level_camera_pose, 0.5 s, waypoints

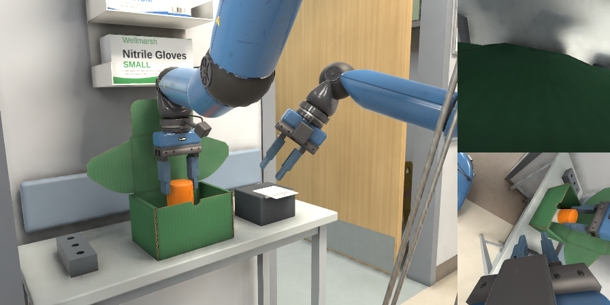R 88 166 775, -60 80 1, -80 -60 8, 30. L -116 207 814, 0 100 0, 82 0 57, 58. Base. Camera 333, 0 16 99, 100 3 0
R522541444440580501420440508030 L471552453500600500582500557058 B500500500

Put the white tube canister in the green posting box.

L471561453500600500582500557072
